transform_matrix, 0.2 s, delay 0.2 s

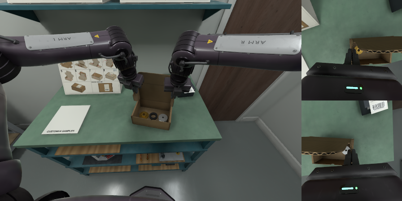R 554 -68 185, 27 0 -96, 3 -100 1, 2. L 576 136 186, 27 -6 -96, -25 -97 -1, 2. Base. Head 6 46. Camera 138 9 576, 69 7 -72, 10 -100 0
right matrix: 0.962 0.034 0.272 0.554 0.037 -0.999 -0.004 -0.068 0.272 0.014 -0.962 0.185; gripper: 0.002
left matrix: 0.929 -0.248 0.274 0.576 -0.242 -0.969 -0.059 0.136 0.280 -0.012 -0.960 0.186; gripper: 0.002
base: 0.000 0.000 0.000
head: 0.099 0.801

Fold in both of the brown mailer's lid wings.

right matrix: 0.825 -0.188 0.532 0.526 -0.173 -0.982 -0.078 -0.057 0.537 -0.028 -0.843 0.166; gripper: 0.000
left matrix: 0.840 -0.025 0.543 0.547 -0.001 -0.999 -0.045 0.130 0.543 0.037 -0.839 0.167; gripper: 0.000
